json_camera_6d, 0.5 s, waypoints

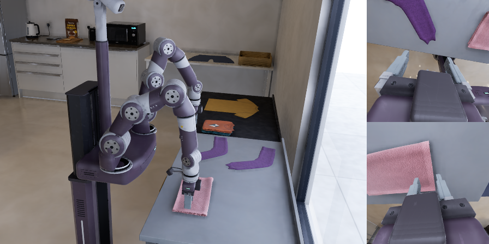R 22 339 1449, -4 89 46, -17 44 -88, 42. L 51 18 1864, -3 93 37, -19 36 -92, 94. Base. Camera 1723, 4 -93 -37
{"right": {"position": [0.022, 0.339, 1.449], "rotation": [0.984, 0.113, -0.137, -0.173, 0.445, -0.879], "gripper": 0.042}, "left": {"position": [0.051, 0.018, 1.864], "rotation": [0.982, 0.100, -0.160, -0.185, 0.356, -0.916], "gripper": 0.094}, "base": [0.000, 0.000, 0.000]}

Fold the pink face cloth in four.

{"right": {"position": [0.028, 0.377, 1.465], "rotation": [0.985, 0.103, -0.142, -0.174, 0.467, -0.867], "gripper": 0.002}, "left": {"position": [0.050, 0.018, 1.865], "rotation": [0.982, 0.100, -0.160, -0.185, 0.356, -0.916], "gripper": 0.094}, "base": [0.000, 0.000, 0.000]}
